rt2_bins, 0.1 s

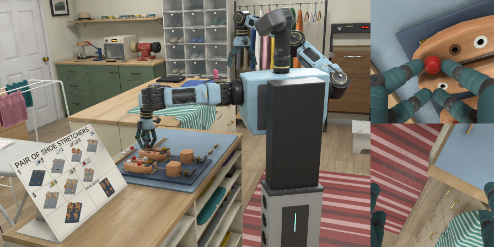R 464 58 1296, 1 1 -100, 0 100 1, 112, tips 19 -66 131, 19 66 131, -19 66 131, -19 -66 131. L 287 571 959, -9 10 -99, -74 -67 0, 18, tips 19 17 131, 19 -17 131, -19 -8 128, -19 8 128. Base. Camera -1408 498 1605, 95 -7 -31, -9 -99 -5

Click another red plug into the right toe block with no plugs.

0 128 128 128 128 128 128 0 128 128 128 128 128 128 128 128 128 128 128 128 127 128 131 128 128 128 212 128 127 128 128 129 128 128 126 129 128 130 129 128 128 128
